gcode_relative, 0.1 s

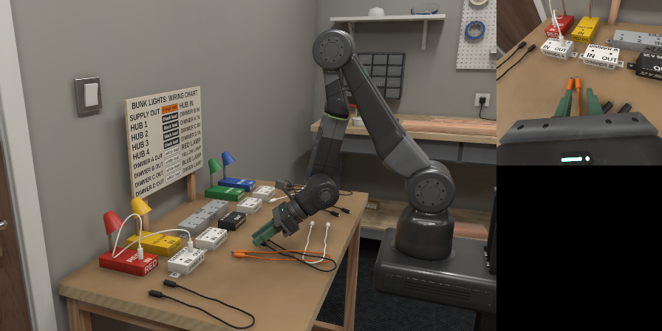R 486 148 46, 73 31 -61, 40 -92 0, 27. Base. Camera 81 1183 567, 37 -89 -27, -92 -38 -1

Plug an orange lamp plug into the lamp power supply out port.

G91 G1 X5.3 Y2.8 Z-2.1 A-1.3 B3.2 C0.0 S15.5
